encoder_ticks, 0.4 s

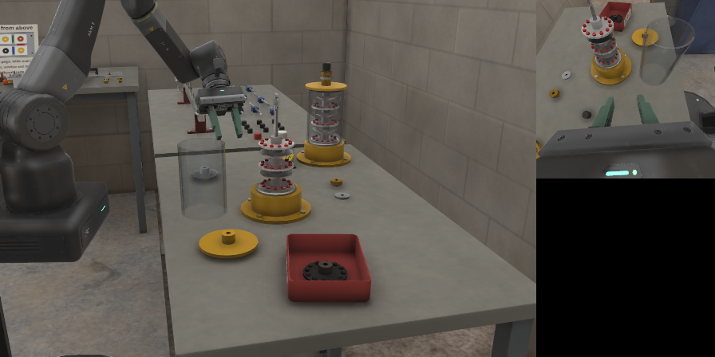R joints -48 41 99 -41 72 -36, 460 166 135, 23 -67 -70, -95 -31 -1, 41. Torso joints 453. Base. Camera 527 -1110 475, 2 94 -34, 100 -2 0
1500,2509,3178,1586,2865,1643,41,453,0,0,2048

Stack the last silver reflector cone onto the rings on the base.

1382,2572,3172,1653,2862,1738,41,453,0,0,2048
